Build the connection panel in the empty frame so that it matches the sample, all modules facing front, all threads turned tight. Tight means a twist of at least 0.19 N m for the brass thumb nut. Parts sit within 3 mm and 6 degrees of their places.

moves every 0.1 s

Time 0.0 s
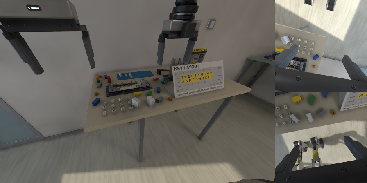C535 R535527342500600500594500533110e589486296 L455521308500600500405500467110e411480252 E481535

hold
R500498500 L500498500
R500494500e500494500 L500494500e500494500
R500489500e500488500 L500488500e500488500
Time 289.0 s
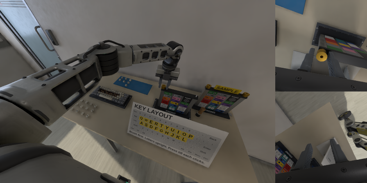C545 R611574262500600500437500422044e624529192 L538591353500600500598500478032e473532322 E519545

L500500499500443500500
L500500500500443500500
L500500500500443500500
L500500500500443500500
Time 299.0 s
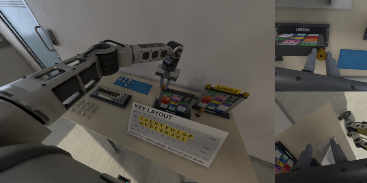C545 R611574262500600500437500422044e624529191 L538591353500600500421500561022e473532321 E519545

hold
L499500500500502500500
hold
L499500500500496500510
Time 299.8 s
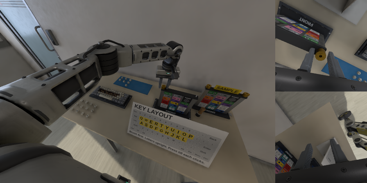C545 R611574262500600500437500422044e624529192 L538591353500600500400500505032e473532322 E519545

L500500500501443500500
L500500500501443500500
L500500500500443500500
L500500500500443500500
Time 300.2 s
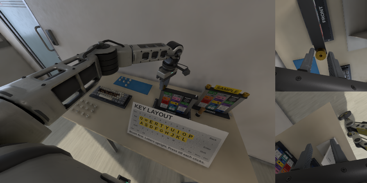C545 R611574262500600500437500422044e624529192 L538591353500600501423500436032e473532322 E519545

L500500500500442500500
L500500500500442500500
L500500500500443499500
L500500500500443500500
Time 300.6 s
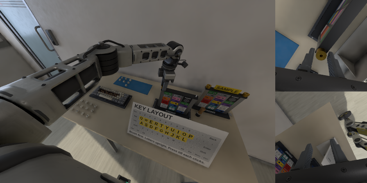C545 R611574262500600500437500422044e624529192 L538591353500600500508500400032e473532322 E519545

L500500500500443500500
L501500499500443500500
L500500500500443500500
L500500500500442500500
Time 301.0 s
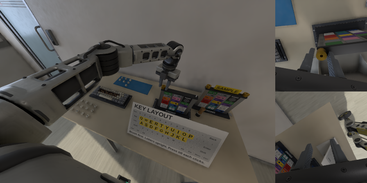C545 R611574262500600500437500422044e624529192 L538591353500600500573500432032e474532322 E519545

L500500500500442500500
L500500500500443500500
L500500500500443500500
L500500500500443500500
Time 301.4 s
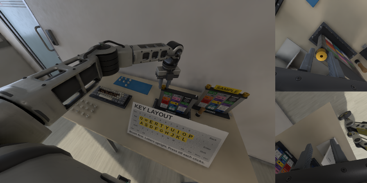C545 R611574262500600500437500422044e624529192 L538591353500600500598500521032e473532321 E519545

L500500500500443500500
L500500500500443500500
L500500500500442500500
L500500500500442500500
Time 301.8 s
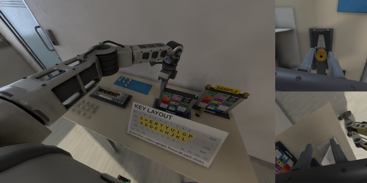C545 R611574262500600500437500422044e624529192 L538591353500600500558500581032e473533322 E519545

L500500500500443500500
L500500500500447500500
L500500500500466500500
hold
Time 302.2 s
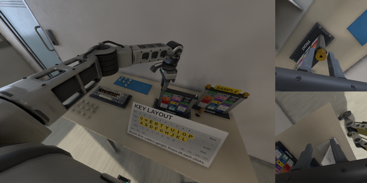C545 R611574262500600500437500422044e624529192 L538591353500600500491500600032e473533322 E519545

hold
hold
L500500500500524500468
L500500500500547500500
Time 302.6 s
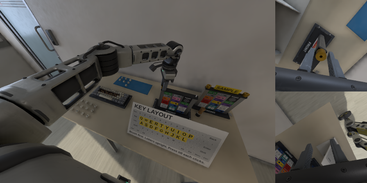C545 R611574262500600500437500422044e624529192 L538591353500600500503500600032e473533322 E519545

L500500500500556500500
L500499500500557500500
L500499499500558500500
L500499499500558500500
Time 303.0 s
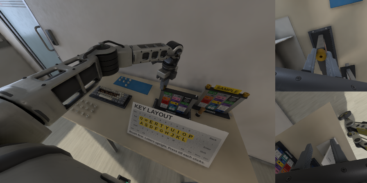C545 R611574262500600500437500422044e624529191 L538591353500600500583500556023e473533321 E519545

L500500499500557500500
L500500499500557500500
L499499499500558500500
L499499499500558500500
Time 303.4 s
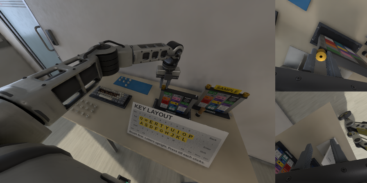C545 R611574262500600500437500422044e624529191 L538591353500600500597500475023e473532321 E519545

L499500499500557501500
L499500499500557501500
L499500499500557500500
L498500499500557500500
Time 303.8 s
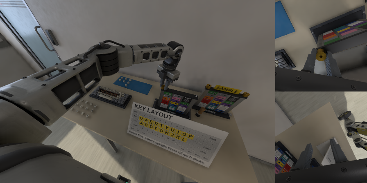C545 R611574262500600500437500422044e624529191 L539591353500600500546500411023e473532321 E519545

L498500499500558500500
L498500500500558501500
L498500500500557501500
L498500500500557501500
